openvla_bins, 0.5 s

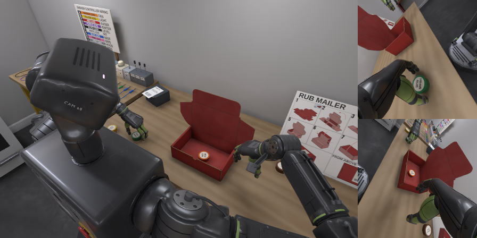R 245 170 787, 15 72 67, -55 -51 66, 76, tips 15 1 125, 23 92 126, 7 92 126, -10 40 66, -21 39 59. L -218 84 1135, 8 74 67, -90 -23 36, 76, tips 15 0 124, 24 -92 125, 6 -91 125, -10 -40 61, -21 -39 56. Base. Camera 797, -6 -77 -64

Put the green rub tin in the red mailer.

128 128 128 128 128 128 202 128 128 128 128 128 128 128 128 128 128 128 128 128 128 128 127 122 122 128 128 128 201 128 128 128 128 128 128 128 128 128 128 128 131 128 128 130 128 128 128
